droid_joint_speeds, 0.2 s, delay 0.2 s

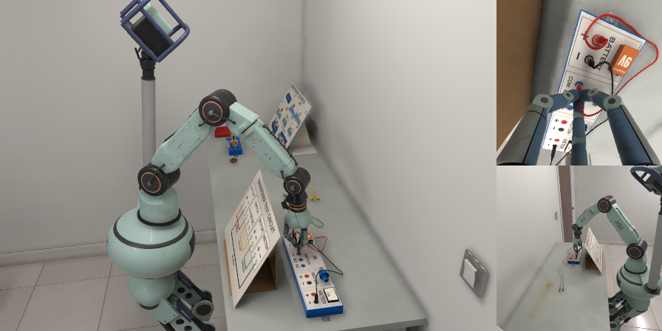R joints 28 29 101 6 42 -21, 442 -237 79, 3 -1 -100, 98 -18 3, 0, tips 0 -9 146, 7 4 146, -6 2 146. Torso joints 280. Base. Camera 150 -1453 1054, 9 88 -47, 99 -13 -4

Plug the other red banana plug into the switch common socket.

[0.00, 0.02, 0.01, 0.00, -0.03, -0.01, 1.00, 0.000, 0.000, 0.000, 0.000, 0.000, 0.000, 0.000, 0.000, 0.000, 0.000, 0.000, 0.000, 0.00]
